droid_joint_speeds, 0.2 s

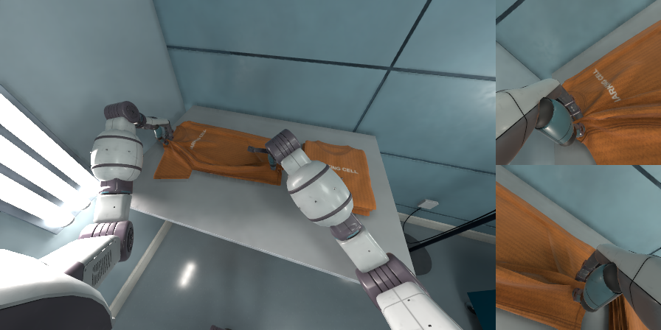R joints 62 14 -48 105 9 -93 50, 715 59 52, 0 0 -100, 100 1 0, 1, tips 23 51 150, 29 72 154, 5 72 152. L joints 46 30 23 88 33 -83 -21, 721 615 52, 0 0 -100, -100 -1 0, 2, tips 23 -50 151, 29 -73 154, 6 -73 153. Torso joints 450. Base. Head 17 49. Camera 205 23 624, 63 20 -75, 30 -96 0

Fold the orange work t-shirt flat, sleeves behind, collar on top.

[0.12, -0.05, 0.06, -0.03, 0.07, -0.09, -0.06, 1.00, 0.000, 0.000, 0.000, 0.000, 0.000, 0.000, 0.000, 0.000, 0.000, 0.15, 0.06, -0.07, -0.05, 0.01, -0.11, 0.04, 1.00, 0.000, -0.006, -0.001, 0.001, 0.005, -0.002, -0.002, 0.006, -0.003, 0.000, 0.000, 0.000, 0.00, 0.00, 0.00]
